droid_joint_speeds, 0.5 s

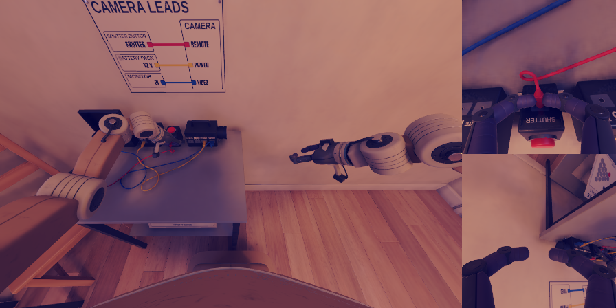R joints 66 62 -65 129 -56 -31 19, 450 -232 154, 61 35 -71, -50 86 0, 24, tips 0 -21 130, 0 20 131. L joints 49 16 -17 61 -55 -64 -28, 604 277 34, 47 -2 -88, 5 100 0, 6, tips 0 12 130, 0 -11 130. Torso joints 429. Base. Head 0 50. Camera 106 -1 563, 64 0 -77, 0 -100 0

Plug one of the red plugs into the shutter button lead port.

[0.00, 0.00, 0.00, 0.00, 0.00, 0.00, 0.00, 0.80, 0.000, 0.000, 0.000, 0.000, 0.000, 0.000, 0.00, 0.00, 0.00, -0.01, 0.00, 0.00, 0.00, 0.79, 0.000, 0.039, 0.012, 0.000, -0.050, 0.019, 0.000, 0.000, 0.000, 0.000, 0.00, 0.00]
